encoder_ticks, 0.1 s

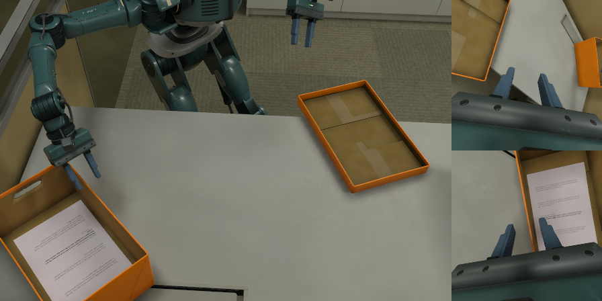R joints 77 105 -78 80 -73 63 -29, 359 -676 193, 50 0 -87, 2 -100 1, 44. L joints 69 44 -49 133 72 -80 69, 410 61 281, 46 -54 -71, -33 -84 44, 44. Torso joints 329. Camera 1139 -910 1193, -47 43 -77, 67 75 1
2921,3244,1163,2961,1215,2765,1721,44,2830,2549,1486,3561,2863,1135,2828,44,329

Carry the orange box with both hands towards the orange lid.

2905,3227,1122,2949,1232,2710,1707,44,2830,2549,1486,3560,2863,1135,2828,44,329
